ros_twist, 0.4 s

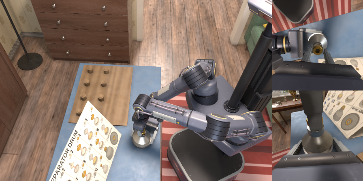R 535 -27 20, 68 61 -42, 67 -74 0, 102. L 537 -27 108, 1 0 -100, 73 68 1, 42. Base. Camera 816 534 1213, -25 -57 -78, -91 41 0

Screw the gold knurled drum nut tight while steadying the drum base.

right_twist: {linear: {x: 0.000, y: 0.000, z: 0.000}, angular: {x: 0.00, y: 0.00, z: 0.00}}
right_gripper: {position: 0.091}
left_twist: {linear: {x: 0.000, y: 0.000, z: 0.000}, angular: {x: 0.00, y: 0.00, z: 1.94}}
left_gripper: {position: 0.042}
cmd_vel: {linear: {x: 0.000, y: 0.000}, angular: {z: 0.000}}
